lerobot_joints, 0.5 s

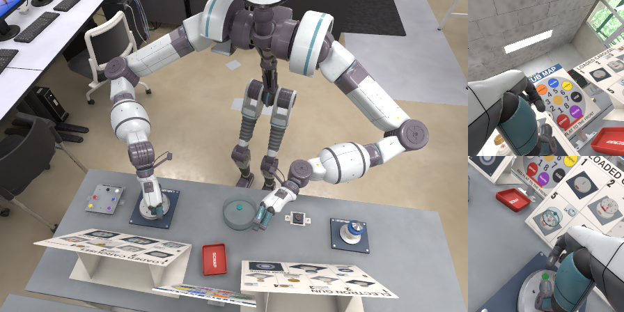R joints 77 51 -73 103 56 -49 21, 732 -163 41, 4 2 -100, 83 56 4, 13, tips 25 34 133, 27 81 135, 9 55 82. L joints 40 64 -44 125 -28 -40 88, 702 249 174, 76 -13 -64, -63 12 -77, 14, tips 24 -34 133, 26 -83 136, 9 -54 93. Torso joints 513. Camera 1058 344 1104, -53 -26 -81, -42 91 -2
{"right_j1.pos": 76.7, "right_j2.pos": 51.1, "right_j3.pos": -73.1, "right_j4.pos": 102.9, "right_j5.pos": 56.0, "right_j6.pos": -48.7, "right_j7.pos": 20.8, "right_grip.pos": 11, "right_thumb_x.pos": 24.7, "right_thumb_y.pos": 33.7, "right_thumb_z.pos": 133.1, "right_index_x.pos": 27.0, "right_index_y.pos": 80.6, "right_index_z.pos": 135.3, "right_middle_x.pos": 8.8, "right_middle_y.pos": 54.5, "right_middle_z.pos": 81.8, "left_j1.pos": 40.5, "left_j2.pos": 63.8, "left_j3.pos": -44.3, "left_j4.pos": 124.8, "left_j5.pos": -27.9, "left_j6.pos": -39.9, "left_j7.pos": 88.3, "left_grip.pos": 12, "left_thumb_x.pos": 24.2, "left_thumb_y.pos": -33.7, "left_thumb_z.pos": 133.1, "left_index_x.pos": 25.6, "left_index_y.pos": -82.5, "left_index_z.pos": 135.5, "left_middle_x.pos": 8.8, "left_middle_y.pos": -54.5, "left_middle_z.pos": 93.2, "t1.pos": 512.9}

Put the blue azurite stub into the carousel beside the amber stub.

{"right_j1.pos": 75.9, "right_j2.pos": 55.0, "right_j3.pos": -70.1, "right_j4.pos": 104.9, "right_j5.pos": 47.2, "right_j6.pos": -54.7, "right_j7.pos": 38.1, "right_grip.pos": 11, "right_thumb_x.pos": 23.7, "right_thumb_y.pos": 34.9, "right_thumb_z.pos": 132.9, "right_index_x.pos": 26.3, "right_index_y.pos": 81.8, "right_index_z.pos": 135.3, "right_middle_x.pos": 8.8, "right_middle_y.pos": 54.3, "right_middle_z.pos": 92.2, "left_j1.pos": 40.3, "left_j2.pos": 63.8, "left_j3.pos": -44.4, "left_j4.pos": 124.6, "left_j5.pos": -28.0, "left_j6.pos": -39.8, "left_j7.pos": 88.4, "left_grip.pos": 12, "left_thumb_x.pos": 24.4, "left_thumb_y.pos": -33.2, "left_thumb_z.pos": 133.0, "left_index_x.pos": 25.4, "left_index_y.pos": -82.5, "left_index_z.pos": 135.5, "left_middle_x.pos": 8.8, "left_middle_y.pos": -54.5, "left_middle_z.pos": 93.3, "t1.pos": 513.8}
